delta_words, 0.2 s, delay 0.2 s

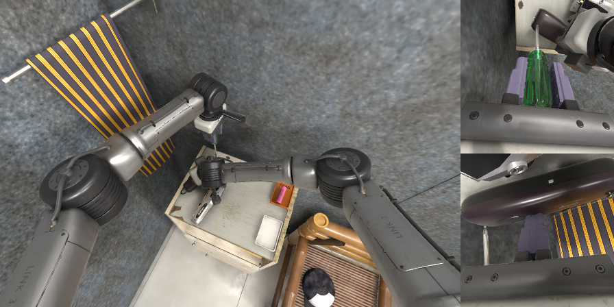R -104 715 349, -33 82 48, -83 0 -56, 0. L -53 569 399, 1 100 -1, -46 0 -89, 28. Base. Head -10 60. Camera 767, 0 87 50, 100 0 0

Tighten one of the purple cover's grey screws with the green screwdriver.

R right 1 down 3 near 1 tipaway 0 L down 5 near 1 cw 33 close 28
